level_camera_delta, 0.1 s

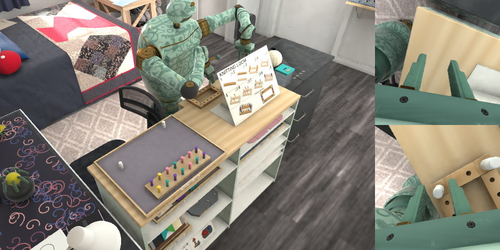R 124 988 1504, 32 93 17, 46 0 -89, 36. L 337 949 1663, 0 100 0, 78 0 -63, 36. Base. Camera 1050, -1 67 74, 100 2 0

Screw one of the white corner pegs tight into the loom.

R495473489499500501500 L500500500
